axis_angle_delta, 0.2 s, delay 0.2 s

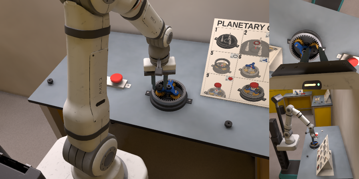R 441 -60 77, 0 0 -100, -39 92 0, 31. Camera -187 -273 710, 64 33 -70, 39 -92 -7

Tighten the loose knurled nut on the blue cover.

position: 0.0 0.0 0.1; rotation: 0.00 0.00 1.00 46.8
